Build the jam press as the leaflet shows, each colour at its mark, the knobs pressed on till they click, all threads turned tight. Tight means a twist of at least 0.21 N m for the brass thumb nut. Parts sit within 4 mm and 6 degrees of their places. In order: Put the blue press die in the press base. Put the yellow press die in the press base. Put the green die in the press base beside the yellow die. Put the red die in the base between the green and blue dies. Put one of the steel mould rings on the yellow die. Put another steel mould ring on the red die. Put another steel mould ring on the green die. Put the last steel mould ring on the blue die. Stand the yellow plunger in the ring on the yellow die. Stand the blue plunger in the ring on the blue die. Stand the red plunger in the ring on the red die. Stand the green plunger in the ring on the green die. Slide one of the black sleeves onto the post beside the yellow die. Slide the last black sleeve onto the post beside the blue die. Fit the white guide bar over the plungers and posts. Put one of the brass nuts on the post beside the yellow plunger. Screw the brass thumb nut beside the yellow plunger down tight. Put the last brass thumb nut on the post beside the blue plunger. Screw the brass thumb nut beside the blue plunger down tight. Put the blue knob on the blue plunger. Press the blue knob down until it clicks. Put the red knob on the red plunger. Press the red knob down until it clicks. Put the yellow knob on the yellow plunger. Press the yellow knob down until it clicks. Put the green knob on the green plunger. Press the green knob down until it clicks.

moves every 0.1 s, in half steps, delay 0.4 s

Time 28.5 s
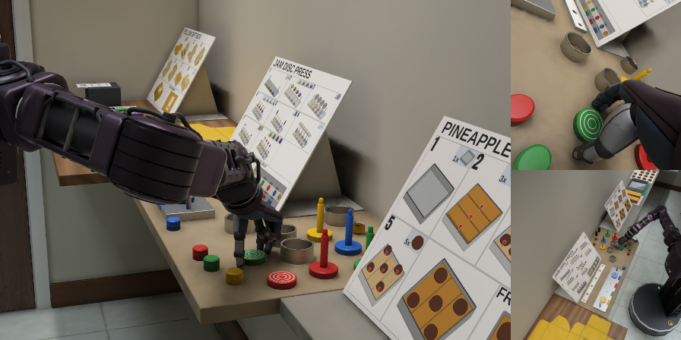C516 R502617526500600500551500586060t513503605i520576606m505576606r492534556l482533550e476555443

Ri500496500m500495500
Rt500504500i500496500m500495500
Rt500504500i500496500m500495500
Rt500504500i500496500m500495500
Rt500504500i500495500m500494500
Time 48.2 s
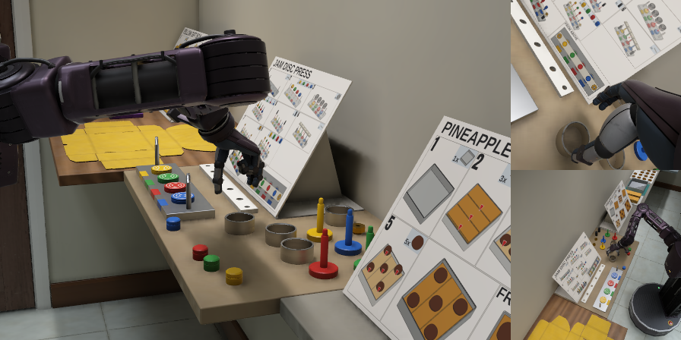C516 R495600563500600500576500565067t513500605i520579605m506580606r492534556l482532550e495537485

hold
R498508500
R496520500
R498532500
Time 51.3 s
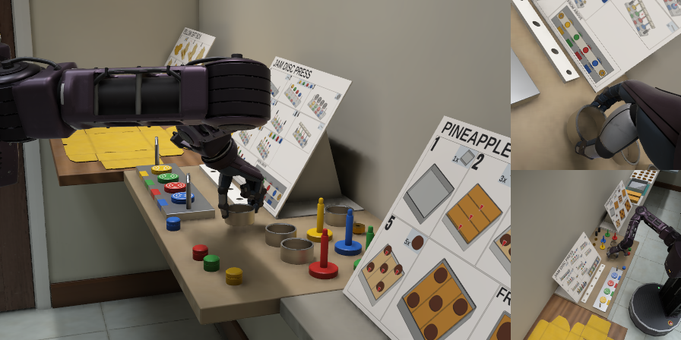C516 R495609562500600500578500563049t513508605i520569605m506570605r492533551l483532546e496544485

R435474605t502524496r500501499l500501499e469434634
R435486605500502500500e461454630
R435494605500502500500e451466626
R433498605500504500500e441474623
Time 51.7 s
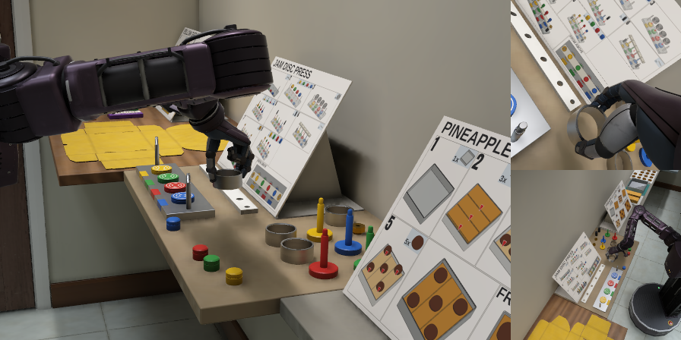C516 R488595575500600500579500562049t513508605i520569605m506570605r492533549l482533544e496535496

R433498605r499501499l500501499e437486615
R433496607e435502607
R435500605502502500500e435516597
R435502605
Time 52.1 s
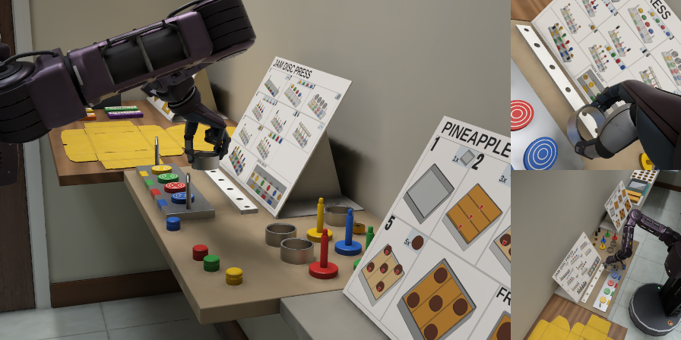C516 R476593595500600499580501560049t513508605i520569605m506570605r492534548l482534543e489525522

R435508605502504500500
R435514605
R439528597502502498500e425574577
R449540582502502498500e435592563
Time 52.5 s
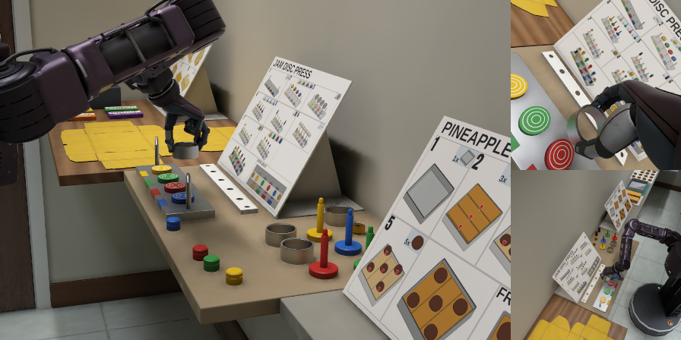C516 R464593616500600499581501559049t513508605i520569605m506570605r491535547l482535542e476524543

R466550556e454588542
R482548530e472568524
R496534510e492544508
hold
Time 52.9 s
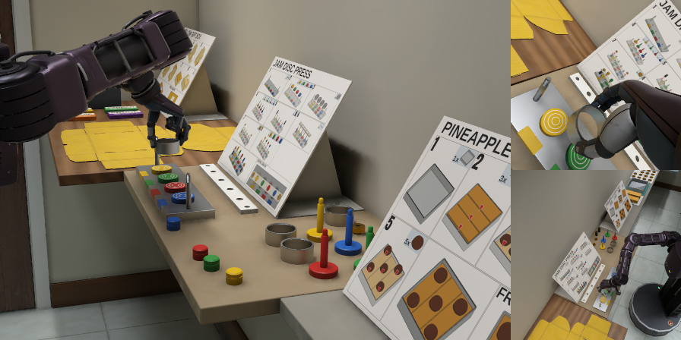C516 R451597635500600499582501557049t513508605i520569605m506570605r491535547l482535542e461534560

hold
hold
R498498498
hold
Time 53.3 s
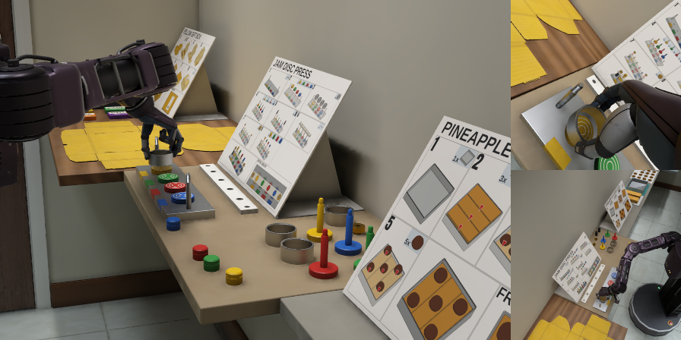C516 R448605641500600499582500557049t513508605i520569605m506570605r491535547l482535542e454547566

R500502498
R502508498
R502512498
R500514500
R498518500
R496520498
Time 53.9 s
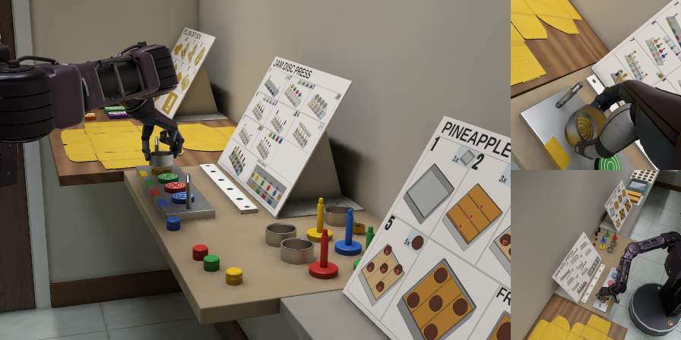C516 R448606641500600500582500557049t513508605i520569605m506570605r491535547l482535542e455548566

R498514498e502526498
hold
R500500498500502500500
hold
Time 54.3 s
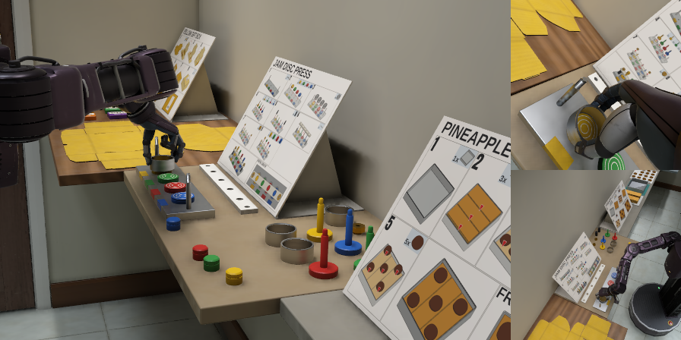C516 R449608641500600500582500557049t513508605i520569605m506570605r491535547l482535542e455550566

hold
R498500500t501512499i499494499m500494499
Rt501500500i500499500m500499500
R498498500t500498500i500502500m500502500
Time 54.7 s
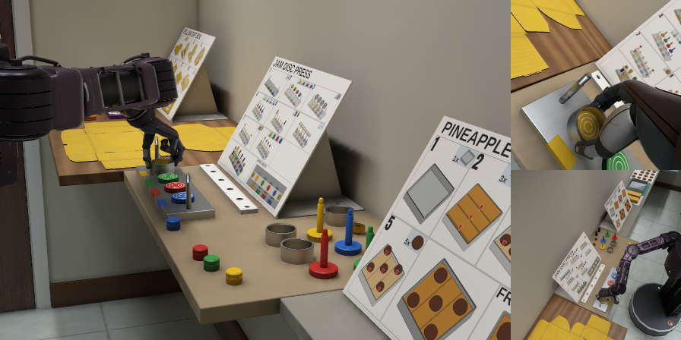C516 R449610641500600500583500556049t513508605i520569605m506570605r491535547l482535542e455553565

R498494498t500496500i500504500m500504500
R498484498t500491500i500510500m500510500r500500501l500499501
R502474494500498500500t500493500i500508500m500508500l500498504
R514472478t499496500m500504500r500499505l500499503
R528478458500496500500t499500500r500499504l501498503
R545486432500494500500l501499504
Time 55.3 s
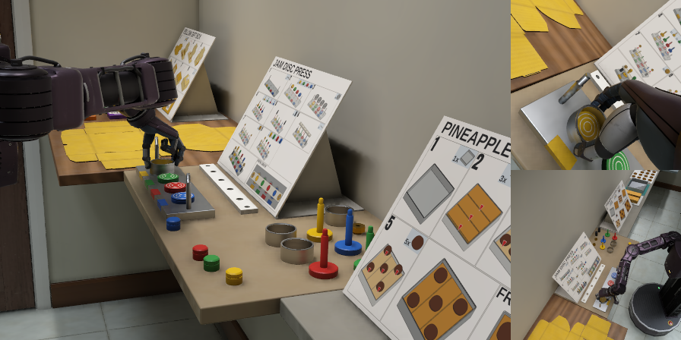C516 R449610641500600500583500556054t513505605i520572605m506572605r491535547l482535542e455553566

R557492415500490500500r500500502
R567494403500490500500e579412425
R569498399498490500500r500500502e569402419
R573496395498490500500l500500501e569424407
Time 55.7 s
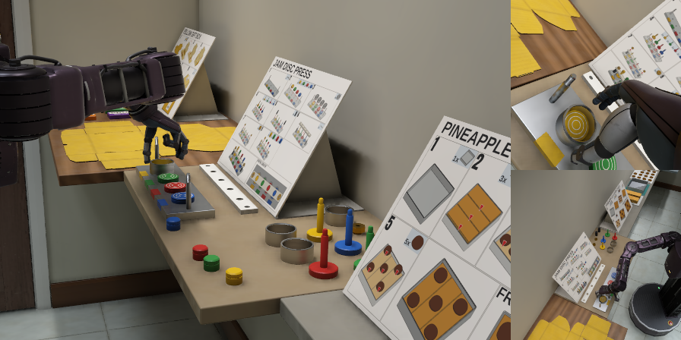C516 R451606638500600500582500557068t513499605i520579605m506580605r491534551l482533546e460550563

R571500395498488502500r500500502e573478397
R573498397498490500500e567486391
R571498397498490500500e561500385
R569498397498490500500
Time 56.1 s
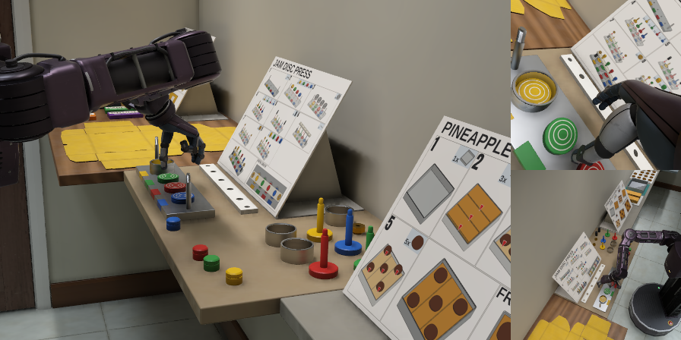C516 R463604621501600501578499562068t513499605i520580605m506580605r491534553l482532549e476538549

R569500399498488500500
R569500399500490500500
R569498399500490500500
R569498399500490500500e509506370
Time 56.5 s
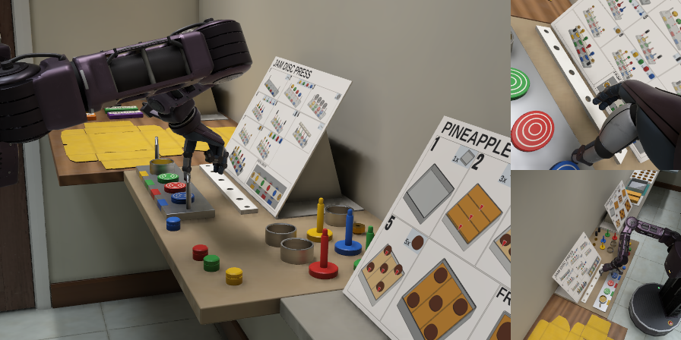C516 R477604601500600500573500568068t513499605i520580605m506580605r491534555l482532550e489535528

R569498399498488500500e499516368
R569500399498488500500e489526370
R569500401498490500500
R565502407500492500500
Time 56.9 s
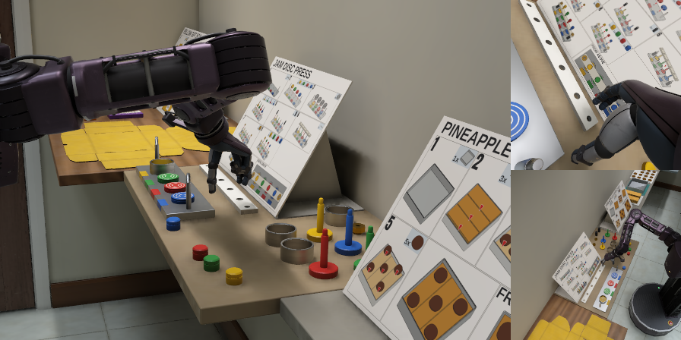C516 R491604581500600500568500573068t513499605i520580605m506580605r491534555l482532550e496537503

R557502417500492500500
R543506436500492500500
R528506458
R514504480
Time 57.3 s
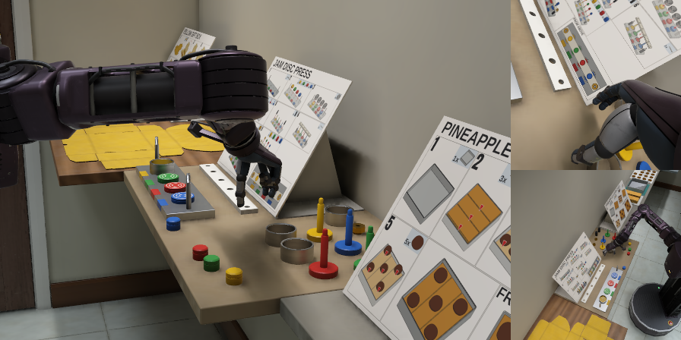C516 R504605561500600500563500578068t513499605i520580605m506580605r491534555l482532550e495541478

hold
hold
hold
hold
